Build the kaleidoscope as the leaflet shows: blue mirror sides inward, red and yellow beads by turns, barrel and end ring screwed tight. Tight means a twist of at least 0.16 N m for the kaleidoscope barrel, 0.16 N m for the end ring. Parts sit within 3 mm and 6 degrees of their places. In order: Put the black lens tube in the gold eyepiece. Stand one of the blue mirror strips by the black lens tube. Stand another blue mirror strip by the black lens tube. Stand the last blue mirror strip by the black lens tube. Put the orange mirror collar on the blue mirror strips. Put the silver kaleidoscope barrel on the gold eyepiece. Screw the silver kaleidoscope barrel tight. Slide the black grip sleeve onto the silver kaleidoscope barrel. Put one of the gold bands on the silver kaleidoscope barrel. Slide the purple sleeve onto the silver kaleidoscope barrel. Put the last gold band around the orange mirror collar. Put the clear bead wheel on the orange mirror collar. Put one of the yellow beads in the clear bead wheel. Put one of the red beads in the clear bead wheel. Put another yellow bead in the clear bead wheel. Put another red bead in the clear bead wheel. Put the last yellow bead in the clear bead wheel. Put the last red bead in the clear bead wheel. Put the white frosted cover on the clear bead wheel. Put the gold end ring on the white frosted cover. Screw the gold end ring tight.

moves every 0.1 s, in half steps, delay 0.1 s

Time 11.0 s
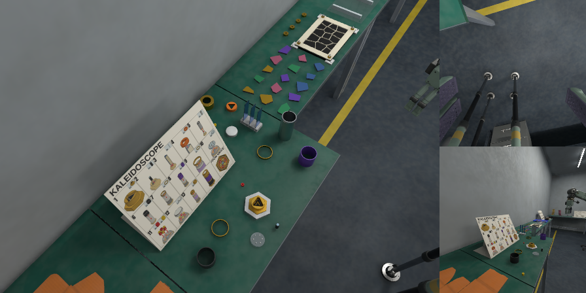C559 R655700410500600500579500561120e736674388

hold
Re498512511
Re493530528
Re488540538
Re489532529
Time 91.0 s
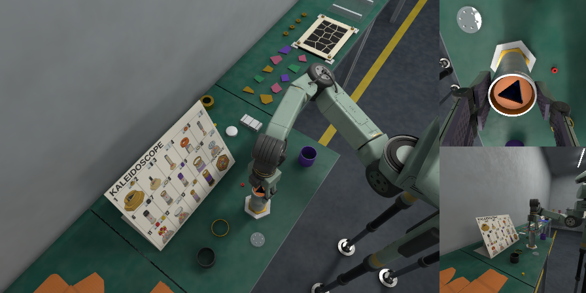C559 R529738353500600500433501574053e574698429

hold
hold
R500502500500548500500
R500502500500596500500
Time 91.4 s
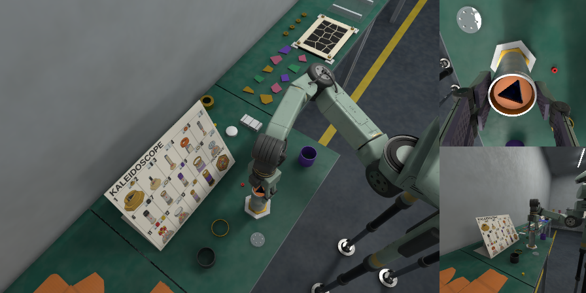C559 R529738353500600500433501574052e574698429

R500502500502616500500
R500502500502616500500
R500502502500616500500
R500502502502620500500
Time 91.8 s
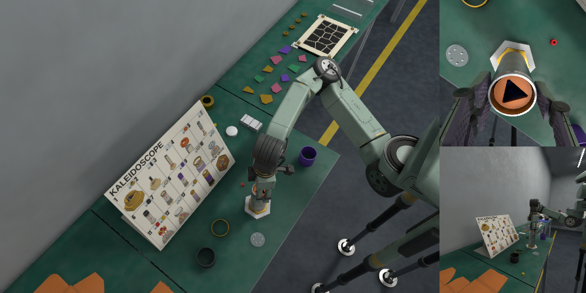C559 R529738353500600499503500600052e577690429

R500502500502616500500e509470493
R500502502502616500500e506482496
R500502502502616500500e498500498
R500502502502620500500e502492498
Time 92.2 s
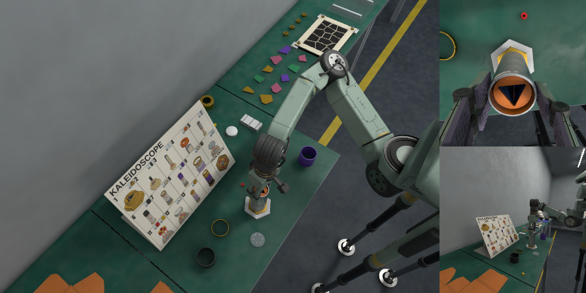C559 R529738353500600499578501562052e580683428

R500502502502616498500e498498498
R500502502500616498500e500500500
R500502500500616500500e498504500
R502502500500618500500e496508500
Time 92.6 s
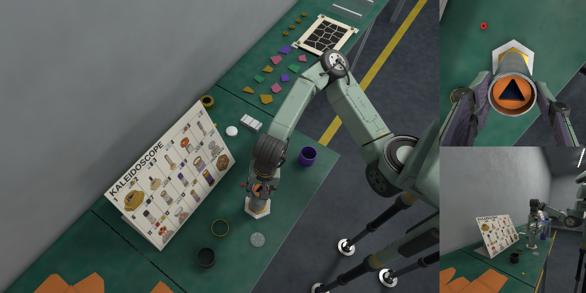C559 R529738353500600500598500481052e580682428

R500502500500618498500e498502500
R500502500500616498500e498500500
R502502500500616500500e502496500
R502502500500618500500e498506502
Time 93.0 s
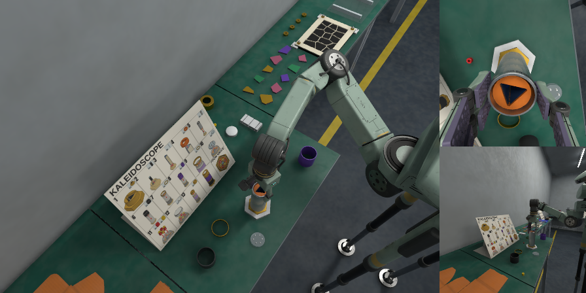C559 R529739353500600500548500412052e580683428

R500502500500618498500e498502500
R500502500500616498500e496506500
R500502500500616500500e502496500
R500500500500618500500e500502502
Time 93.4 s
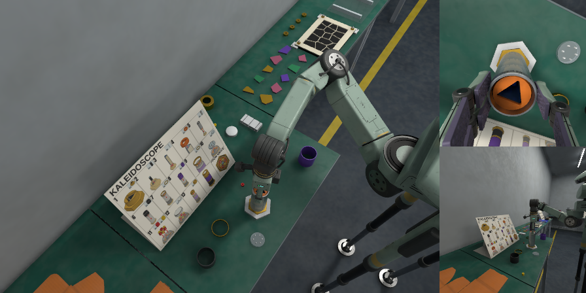C559 R529739353500600500465500406052e580683428

R500500500500618500500e500504502
R500500500500618500500e500500500
R500500500500616500500
R500500500500608500500e515464493
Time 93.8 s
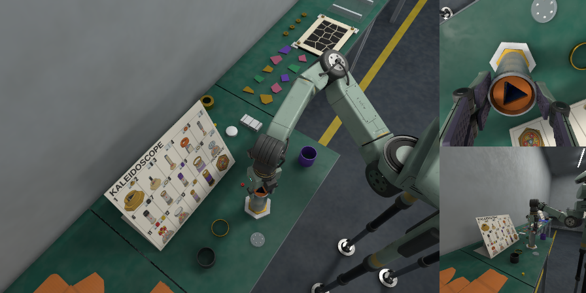C559 R529739353500600500406500467052e580683428

R500500500500568500500
hold
hold
hold
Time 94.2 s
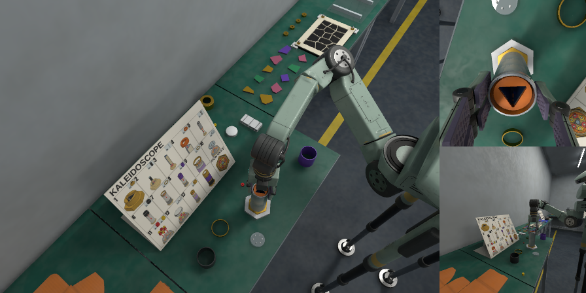C559 R529739353500600500402500518052e582677427

R500500500500500500510
hold
hold
hold
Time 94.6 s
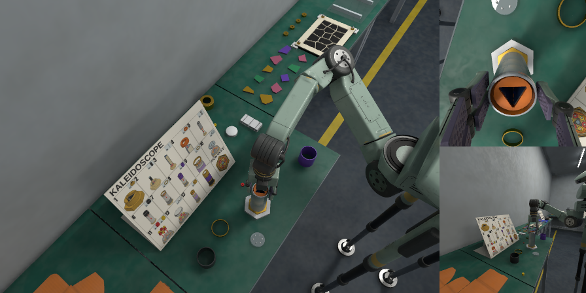C559 R529739353500600500402500518061e582677427

hold
hold
R500500500500476500500
R500500500500434500500
R500500500500404500500
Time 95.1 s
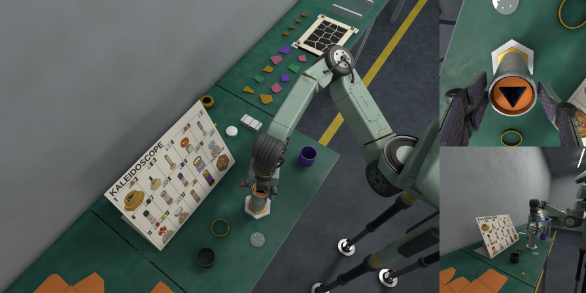C559 R529739353500600500401500512063e582678427

R500500498500392500500e479550510
R500500498500392502500
R500500498500392500500
R500502500500392500500
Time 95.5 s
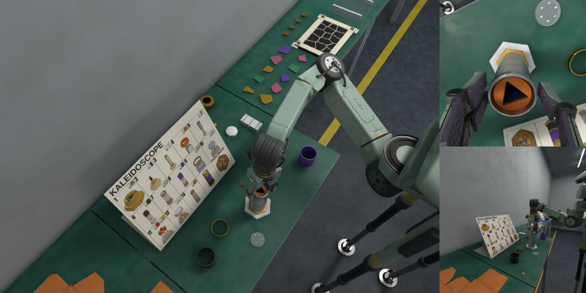C559 R529739353500600500419500441063e578688429

R500502500500394500500e492518501
R500500500500394500500e496508500
R502498500500394500500e502494500
R500500500500406500500e504492500
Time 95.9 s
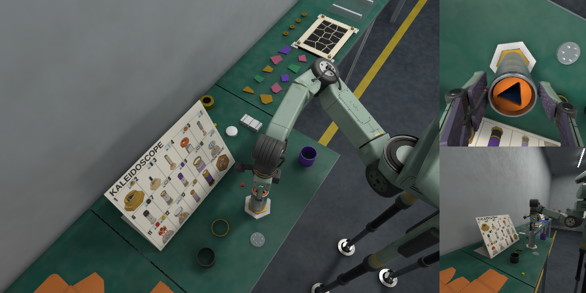C559 R529739353500600500486500401063e576693429

R500500500500436500500
R500500500500462500483
hold
hold
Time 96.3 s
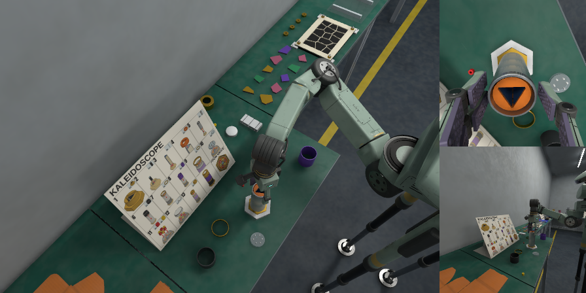C559 R529739353500600500536500407063e576693429

hold
R500502500
hold
R500502500500500500492
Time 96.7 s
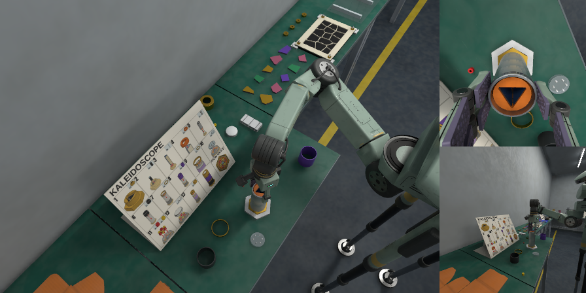C559 R529739353500600500537500407053e576693429

hold
hold
hold
R500502500500548500500
R500502500500596500500
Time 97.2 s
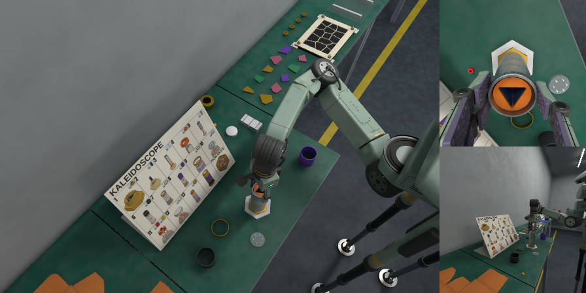C559 R529739353500600500537500407052e576693429

R500502500500618500500
R500502500500620500500e517454493
R500502500500618500500e508478495
R500502500500616500500e502490496
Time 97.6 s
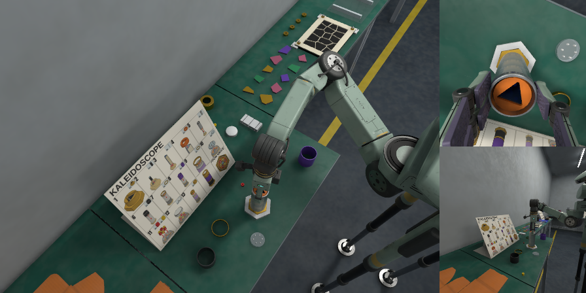C559 R529739353500600500461500408052e580684428

R498502500500616500500e496504498
R498502500500614500500e500496498
R498502500500586500500
R500500502500552500500
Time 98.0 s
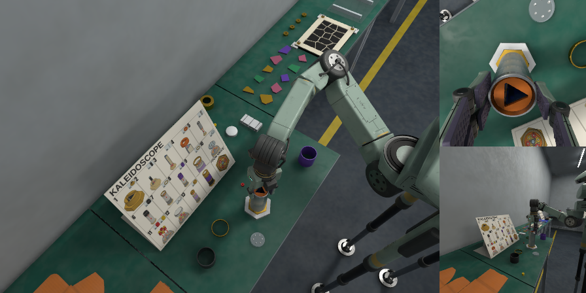C559 R529739353500600500405500469052e580682428

R500500502500526500500
hold
hold
R500500500500502500510
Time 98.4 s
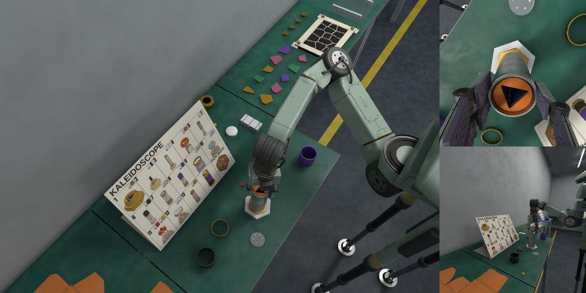C559 R529739353500600500400500492052e581680427

hold
hold
hold
hold
